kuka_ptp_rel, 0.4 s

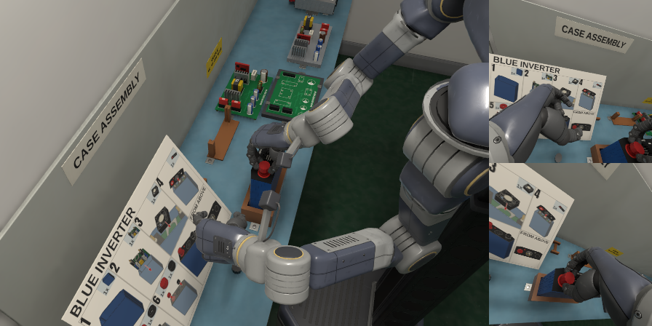R joints -12 30 -63 100 -12 -114 85, 361 53 204, 1 1 -100, 95 -32 0, 18, tips 14 31 124, 24 63 125, 6 64 124, -10 43 56, -22 42 51. L joints 43 -4 -1 115 55 -87 0, 406 235 251, 20 -74 -65, -96 -26 0, 32, tips 15 -14 124, 15 -79 126, 6 -44 74, -10 -40 66, -22 -39 60. Torso joints 687. Base. Camera 253 622 950, 16 -59 -79, -96 -29 2

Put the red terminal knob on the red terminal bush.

R: PTP_REL {A1 -24.61, A2 -6.51, A3 32.53, A4 -3.96, A5 -16.57, A6 -0.73, A7 -4.13}
R: GRIP(3.2)
R: SET_thumb({thumb_x 2.3, thumb_y 0.4, thumb_z -0.6})
L: PTP_REL {A1 0.01, A2 0.17, A3 0.01, A4 0.05, A5 0.01, A6 -0.16, A7 0.18}
L: GRIP(32.4)
SET_torso({t1 -1.1})
